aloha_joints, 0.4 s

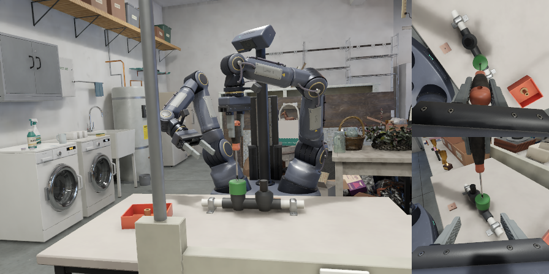R joints 20 -10 -4 123 44 65 69, 353 -196 189, 38 76 -53, 90 -45 0, 77. L joints -29 41 34 58 -33 103 -68, 426 -66 265, 0 0 -100, 83 -56 0, 32. Torso joints 413. Base. Camera 1521 81 373, -97 -22 -10, -22 97 -5
[-0.501, 0.719, 0.596, 1.018, -0.575, 1.791, -1.182, 0.29, 0.353, -0.171, -0.072, 2.147, 0.766, 1.141, 1.205, 0.70, 0.413, 0.000, 0.000, 0.000]

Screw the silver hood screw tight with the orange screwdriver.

[-0.425, 0.777, 0.789, 1.005, -0.693, 1.840, -2.074, 0.22, 0.352, -0.172, -0.071, 2.145, 0.765, 1.142, 1.209, 0.70, 0.412, 0.000, 0.000, -0.001]
